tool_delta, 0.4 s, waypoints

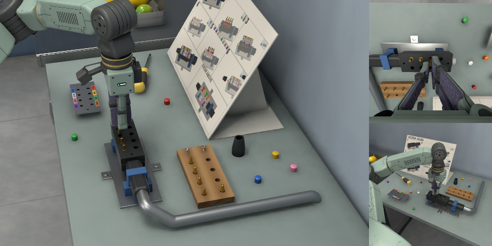R -135 797 1083, 0 100 1, -25 -1 97, 4. Camera 905, 0 60 80, 100 0 0

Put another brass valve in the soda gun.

R500500503500500500496
